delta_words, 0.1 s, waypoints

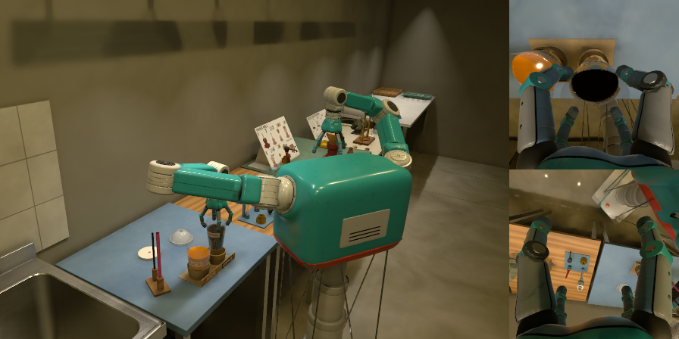R 324 505 1548, 0 100 0, -89 0 -45, 126, tips 0 -73 123, 72 0 123, 0 72 123, -72 0 123. L -116 762 1355, -1 100 0, -26 0 96, 74, tips 0 45 123, 43 0 123, 0 -42 123, -43 0 123. Base. Camera 930, 2 37 93, 100 -4 0

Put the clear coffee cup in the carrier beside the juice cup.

R right 0 tipaway 0r500500500 L right 1 up 1 away 1 tipaway 0 close 15t500493499i486500498m500514498r514500498 B500500500
